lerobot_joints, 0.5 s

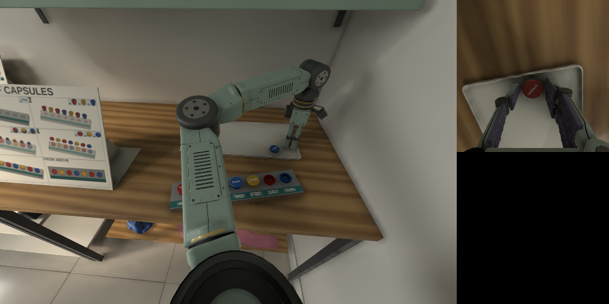R joints -24 104 85 84 76 97 39, 761 -184 828, 0 0 -100, -99 17 0, 47. Torso joints 514. Base. Head 6 45. Camera 237 9 1247, 71 8 -70, 11 -99 0
{"j1.pos": -24.4, "j2.pos": 104.1, "j3.pos": 84.6, "j4.pos": 83.9, "j5.pos": 76.4, "j6.pos": 96.6, "j7.pos": 38.9, "grip.pos": 39, "t1.pos": 514.0, "forward.pos": 0.0, "left.pos": 0.0, "turn_left.pos": 0.0, "pan.pos": 6.0, "tilt.pos": 44.5}

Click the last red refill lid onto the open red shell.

{"j1.pos": -24.4, "j2.pos": 104.1, "j3.pos": 84.7, "j4.pos": 83.9, "j5.pos": 76.4, "j6.pos": 96.6, "j7.pos": 39.4, "grip.pos": 0, "t1.pos": 514.0, "forward.pos": 0.0, "left.pos": 0.0, "turn_left.pos": 0.0, "pan.pos": 6.1, "tilt.pos": 44.5}
